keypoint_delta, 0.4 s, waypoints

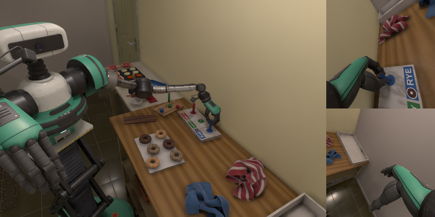R -232 304 268, 0 100 0, 85 0 -53, 96, tips 15 -12 123, 21 106 124, 4 106 125, -13 107 122, -28 104 102. L 291 751 989, 1 100 2, -77 0 64, 8, tips 16 -34 124, 24 -57 125, 6 -57 125, -10 -42 56, -22 -41 51. Base. Camera 841, 0 55 83, 100 0 0

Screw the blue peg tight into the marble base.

R500500500 L501499499488500494508500505t500504500i500496500m500496500r501501500l500500500 B500500500
